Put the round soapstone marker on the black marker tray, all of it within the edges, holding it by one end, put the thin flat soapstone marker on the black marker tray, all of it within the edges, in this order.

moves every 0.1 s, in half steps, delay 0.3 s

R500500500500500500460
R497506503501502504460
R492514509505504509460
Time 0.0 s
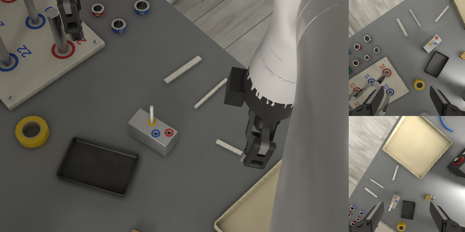C562 R532648324495600507483506402085e523541247 L464655380502600499519498402085e395542358

R488524514509508516468
R482530519511512525500
R482536522514512531500
R480536523515512532500
R482534522515512532500
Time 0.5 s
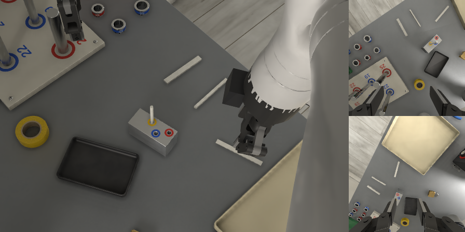C562 R530653327484598513477509403040e526542247 L464655380502600499519498402085e395542358

R480532520514512533500
R482532519514512536500
R480532520514510536500
R482532522512510535500
R480532520512510535500
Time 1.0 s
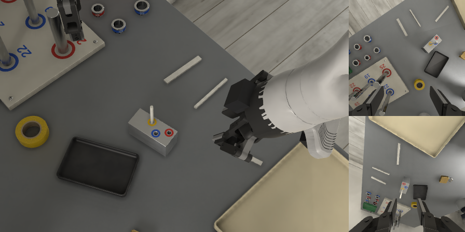C562 R524662333458586529463513408040e541546249 L464655380502600499519498402085e395542358

R482532519512510535500
R479532519511508536500
R479534519509508537500
R479534519508508536500
R478536520508508533500
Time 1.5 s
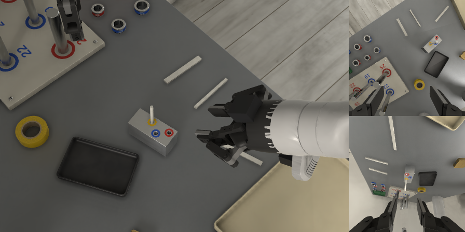C562 R519671339437565542452509413040e567562252 L464655380502600499519498402085e395542358

R475536520505506530500
R478534514503504519500
R484524512502502509500
R490516507
R496508504
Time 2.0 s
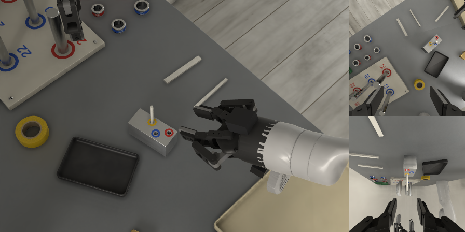C562 R513681345425543549445500416040e591588254 L464655380502600499519498402085e395542358

hold
hold
R497502500
R485508508
R472514517
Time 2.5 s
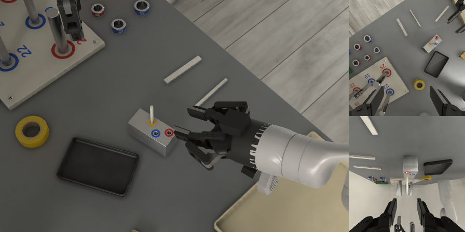C562 R512683346424542550445500416040e592592256 L464655380502600499519498402085e395542358

R461520522
R458524525e501530540
R458522522e499530538
R469518520e501528528
R478514514e503524519
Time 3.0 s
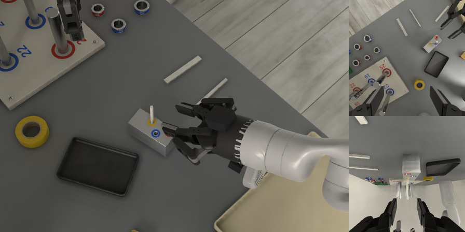C562 R504687350424542549445500416040e593598263 L464655380502600499519498402085e395542358

R482510510e502518514
R491506505e503510506
Re501504501
hold
hold
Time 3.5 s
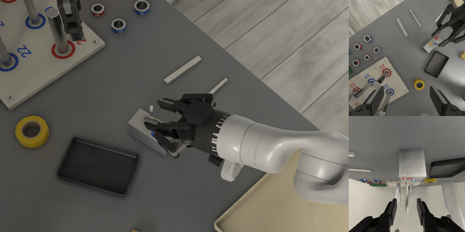C562 R498691354424542550445500416040e593603269 L464655380502600499519498402085e395542358

R500500500500500500460
hold
hold
hold
hold
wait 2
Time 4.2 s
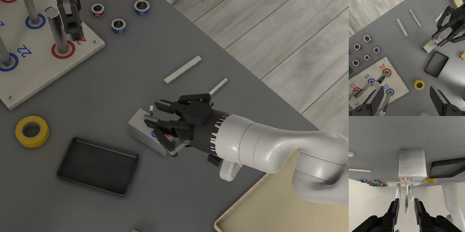C562 R498691354424542550445500416010e593604268 L464655380502600499519498402085e395542358

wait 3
R500478500
R500458500
R500444500
R497444500497500500500
R496450496487506504500
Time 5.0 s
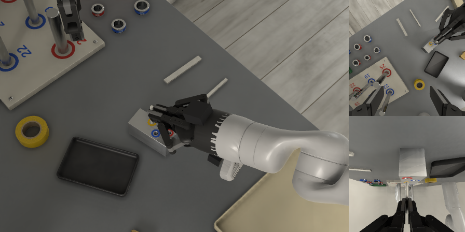C562 R498688354424542550445500417004e592599267 L464655380502600498519498402085e395542358

R492462491475510509500
R491476490470514511500
R492488491468516510500
R491494490467516508500
R489496488467516508500
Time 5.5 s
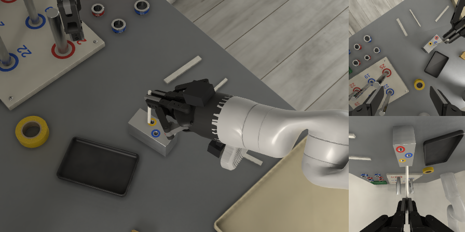C562 R497675353425545548441487421004e581581266 L464655380502600498519498402085e395542358

R488498487470516508500
R489500485470516508500
R491502487468518507500
R489504488468518507500
R488504487468518507500
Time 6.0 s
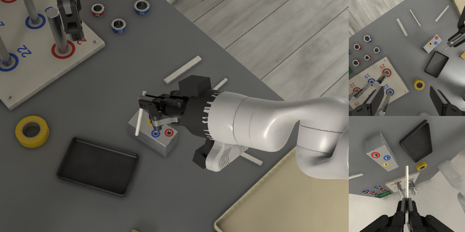C562 R494674350428552545432459439004e570570268 L464655380502600498519498402085e395542358

R491504487468520507500
R491504487470520505500
R491506487470520505500
R489506488470520505500
R489506488469522504500
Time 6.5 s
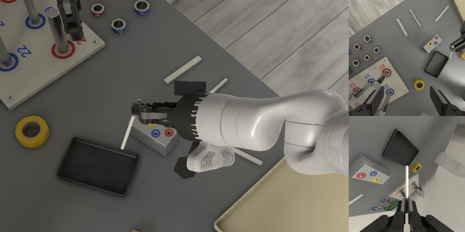C562 R491675346431560541428439468004e559562270 L464655380502600498519498402085e395542358

R491506487469522504500
R491508487471522504500
R491508487471522504500
R489506488471522504500
R491508490472524501500
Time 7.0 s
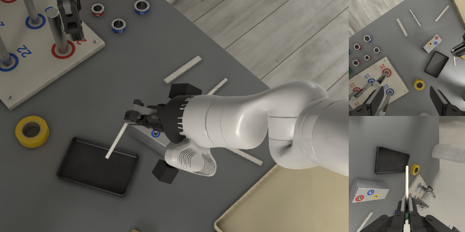C562 R488677343435567536429430502004e548557271 L464655380502600498519498402085e395542358

R491508490472524501500
R491508487473524503500
R492508488473524503500
R491510490473526503500
R492510488473526500500
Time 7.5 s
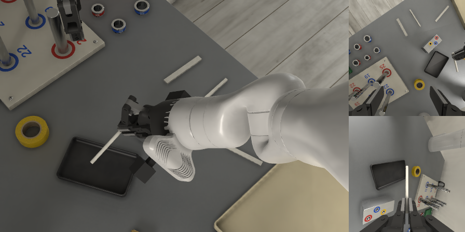C562 R486679340440573532437432537004e538553273 L464655380502600498519498402085e395542358

R491510487473526500500
R491510490474526501500
R493512490474526501500
R493512490475528499500
R493512490475528499500
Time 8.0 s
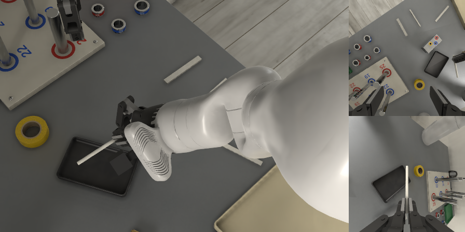C562 R483681337445579527452444567004e529551274 L464655380502600498519498402085e395542358

R492512491476528500500
R493512493477528499500
R492514491477528499500
R495514491477530499500
R496514493477530499500
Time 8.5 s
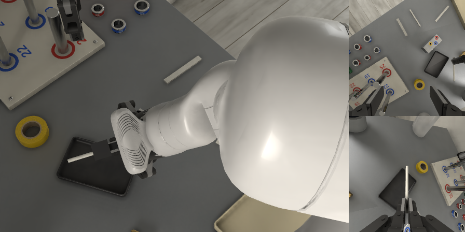C562 R481685334450584522474462589004e521550276 L464655380502600498519498402085e395542358

R496514493477530499500
R495516494479530497500
R495518494479530497500
R497518494479530497500
R497522494480528496500
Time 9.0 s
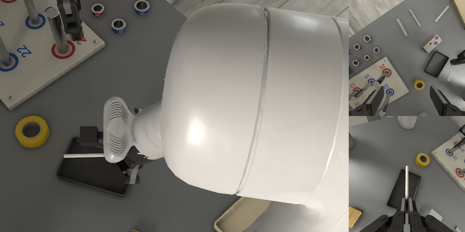C562 R480688332455588517498480598004e515550278 L464655380502600498519498402085e395542358

R496526496483526496500
R497526497490516498500
R499524499497506500500
R499516499
hold
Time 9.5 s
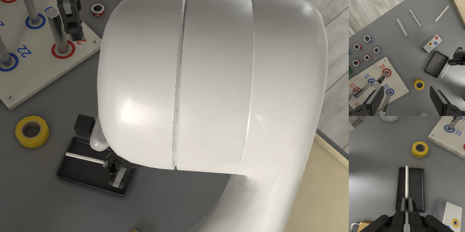C562 R479695331461591512527499596004e507553284 L464655380502600498519498402085e395542358

R501500501
hold
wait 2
R500514500
R499530501
R497538500499500501500
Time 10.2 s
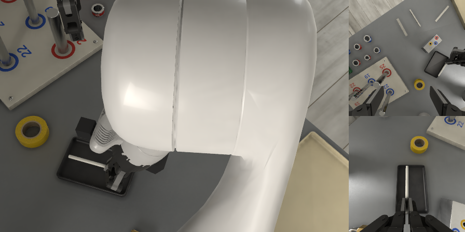C562 R479698330461591512528500596004e507554286 L464655380502600499519498402085e395542358

R497534500
R500528500
R500520500
R501514501
R500512500
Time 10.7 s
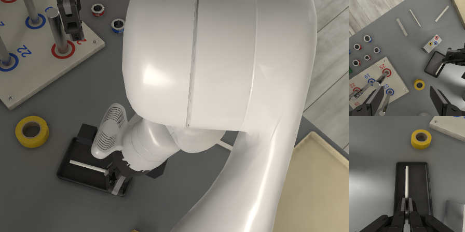C562 R478706331461591511528501596004e511560293 L464655380502600499519498402085e395542358

hold
hold
hold
R500500500
R500500500500500500520
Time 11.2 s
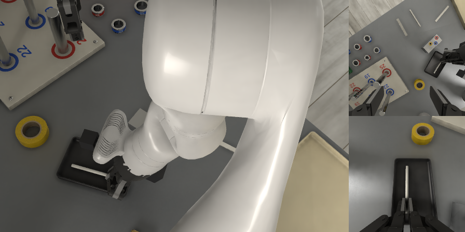C562 R478709331461591511528501596004e512562296 L464655380502600499519498402085e395542358

hold
hold
hold
hold
hold
R500480500
